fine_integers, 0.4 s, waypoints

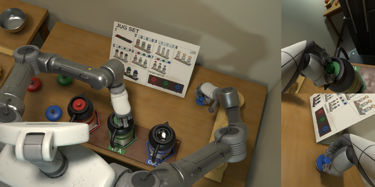R 700 -283 39, 0 0 -100, 50 86 0, 16, tips 16 35 134, 26 68 135, 6 67 135, -11 43 67. L 378 -3 246, -2 -1 -100, 71 70 -2, 35, tips 14 -25 134, 25 -76 136, 7 -76 136, -11 -43 71. Base. Camera -18 -285 1528, 38 18 -91, 42 -91 0
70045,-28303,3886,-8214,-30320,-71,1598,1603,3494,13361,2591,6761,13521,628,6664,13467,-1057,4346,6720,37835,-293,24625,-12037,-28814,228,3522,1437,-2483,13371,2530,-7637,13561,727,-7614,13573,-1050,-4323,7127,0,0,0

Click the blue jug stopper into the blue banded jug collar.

69201,-28061,6255,-7946,-30375,-79,92,1664,4706,13050,2491,5961,13321,624,6063,13268,-1056,4446,6314,38205,658,26379,-12035,-28816,224,5767,1206,-1322,13424,2532,-8862,13564,653,-9015,13536,-1053,-4322,7137,-5,11,3
